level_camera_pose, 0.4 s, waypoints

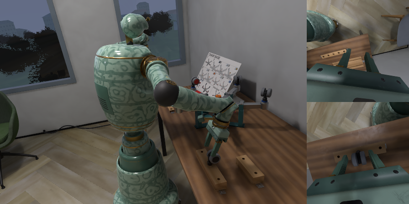R 177 610 766, -35 94 -5, -16 -1 99, 63. L -113 434 1758, 1 100 1, 33 -1 94, 42. Base. Camera 737, -5 41 91, 99 13 0
R544652442465594495484499599063 L472609689501600501533499594042 B500500500

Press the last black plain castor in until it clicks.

R545657441464593494484500599063
